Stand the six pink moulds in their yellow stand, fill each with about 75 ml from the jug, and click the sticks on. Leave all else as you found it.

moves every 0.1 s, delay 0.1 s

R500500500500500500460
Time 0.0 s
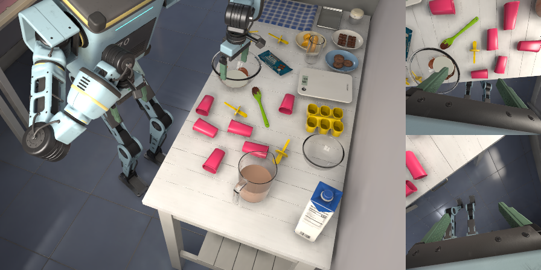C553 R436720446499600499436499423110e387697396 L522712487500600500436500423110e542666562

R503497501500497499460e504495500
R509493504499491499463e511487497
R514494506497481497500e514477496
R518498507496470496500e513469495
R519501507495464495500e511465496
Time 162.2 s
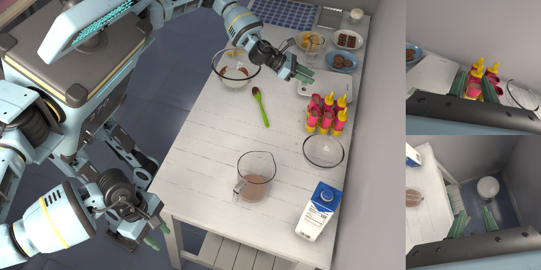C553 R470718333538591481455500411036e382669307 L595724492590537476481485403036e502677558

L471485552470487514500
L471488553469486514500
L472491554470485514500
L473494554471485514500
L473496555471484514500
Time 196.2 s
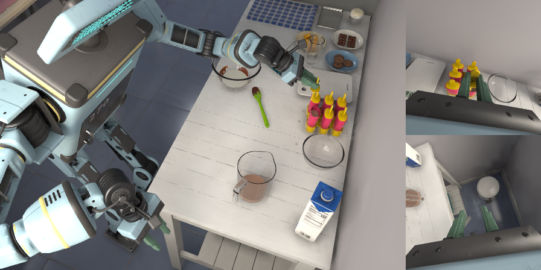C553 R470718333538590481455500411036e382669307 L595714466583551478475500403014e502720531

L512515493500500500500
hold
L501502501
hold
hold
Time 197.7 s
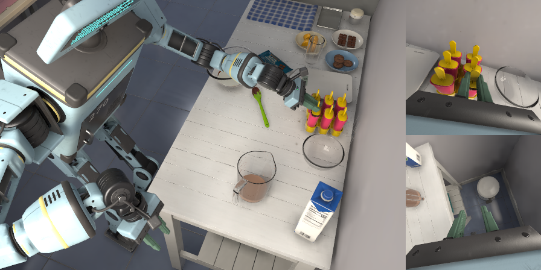C553 R470718333538590481455500411036e382669307 L599737464584550480476502403016e498727525

L500512500
L500512500
L500514500
L500515500
L500514500
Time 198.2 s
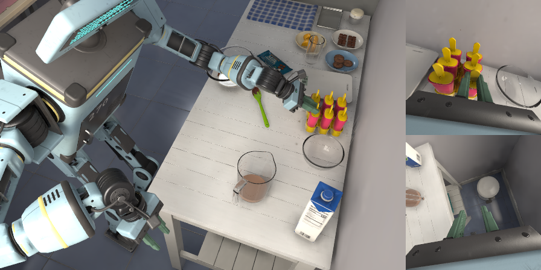C553 R470718333538590481455500411036e382668307 L600739463586547480476502403016e497728525

L500508500
L500502500
L500498500
L500496500
L500495500
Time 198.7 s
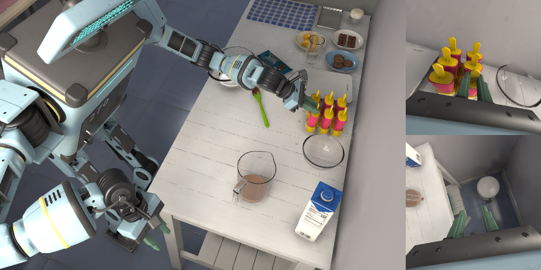C553 R471718333538591481455500411036e382669307 L600739463584550480476502403016e497728525

hold
hold
hold
L500502501
L500504501
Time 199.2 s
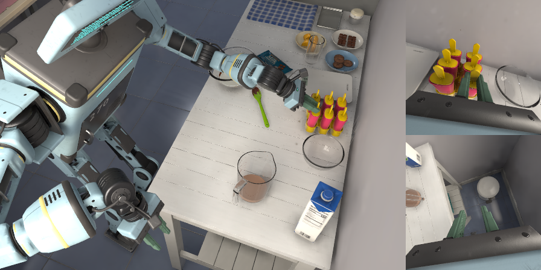C553 R470718333538590481455500411036e382669307 L600738463584550480476502403016e498727525

L500504500
hold
hold
hold
L500500500500500500520
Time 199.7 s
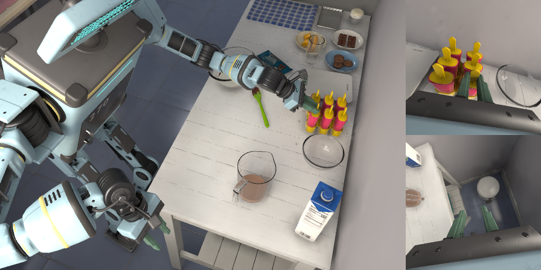C553 R470718333538590481455500411036e382669307 L600739464584550480476502403016e497728525

hold
hold
hold
L495497501
L486492504
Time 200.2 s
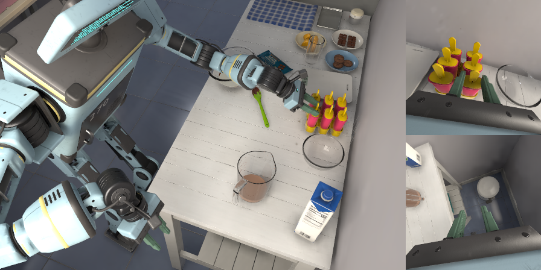C553 R470718333538590481455500411036e382669307 L599739464584550480476502403036e497728525

L481481506
L481467505
L486455503
L492448502e515481504
L495446501
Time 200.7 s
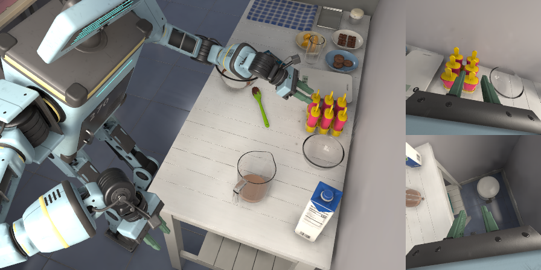C553 R470718333538590481455500411036e382669307 L591722466584550480476502403036e497726530

L497447501
L497453501
L498459500
L499473500
L500488500
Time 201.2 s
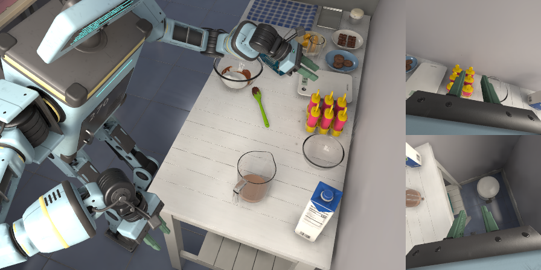C553 R470718333538590481455500411036e382668307 L589696466584550480476502403036e506715528

hold
hold
hold
hold
L500501500
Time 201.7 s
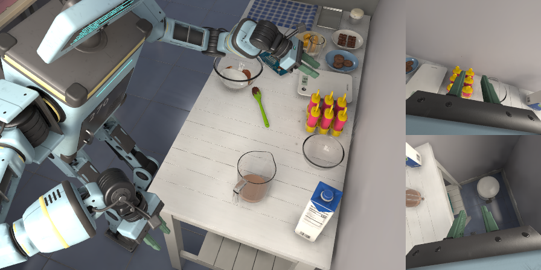C553 R470718333538590481455500411036e382668307 L589695466584550480476502403036e507714527

hold
hold
hold
hold
hold
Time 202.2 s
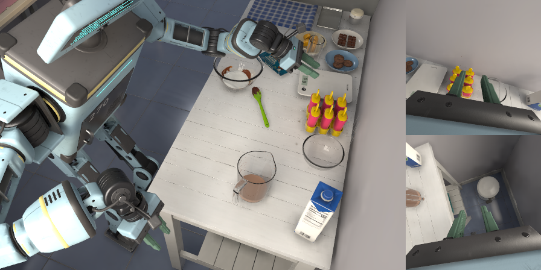C553 R470718333538590481455500411036e382668307 L589695466584550480476502403036e507714527

hold
hold
hold
hold
hold
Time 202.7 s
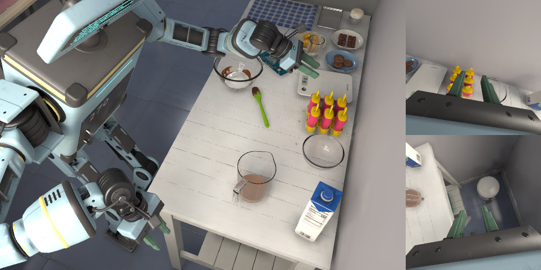C553 R470718333538590481455500411036e382668307 L589695466584550480476502403036e507714527

hold
hold
hold
hold
hold
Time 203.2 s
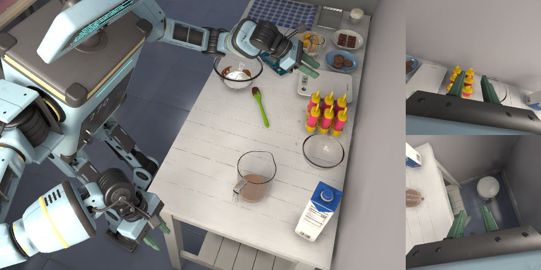C553 R470718333538590481455500411036e382668307 L589695466584550480476502403036e507714527

hold
hold
hold
hold
hold
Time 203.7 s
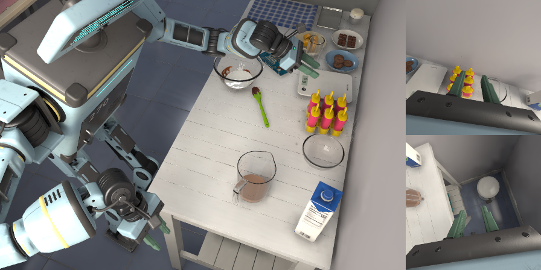C553 R470718333538590481455500411036e382668307 L589695466584550480476502403036e507714527

hold
hold
hold
hold
hold
